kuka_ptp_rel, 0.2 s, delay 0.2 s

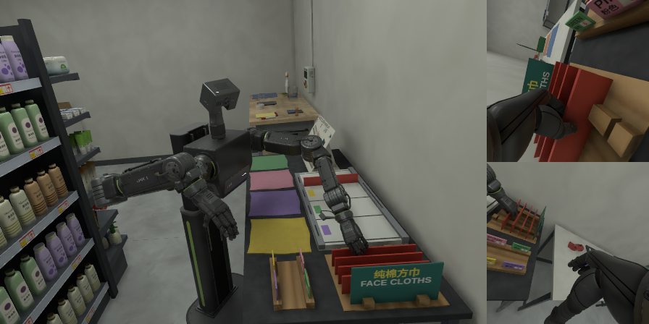R joints 68 112 -43 121 102 -72 16, 358 -442 317, 0 0 -100, 100 0 0, 81, tips 13 -10 103, 18 89 104, 3 90 105, -11 90 102, -24 88 86. L joints 88 8 -112 68 67 -29 1, 646 -60 56, 44 16 -89, -34 94 0, 1, tips 13 -33 105, 16 -47 106, 4 -46 105, -12 -43 103, -23 -42 92. Torso joints 685. Base. Camera 820 -987 782, -52 77 -37, 85 52 -10

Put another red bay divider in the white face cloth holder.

R: PTP_REL {A1 0.04, A2 0.06, A3 -0.02, A4 0.04, A5 0.03, A6 0.02, A7 -0.01}
L: PTP_REL {A1 1.07, A2 0.42, A3 0.44, A4 0.95, A5 0.84, A6 -0.85, A7 -0.34}
L: GRIP(0.0)
L: SET_thumb({thumb_x 0.1, thumb_y 0.9, thumb_z 0.9})
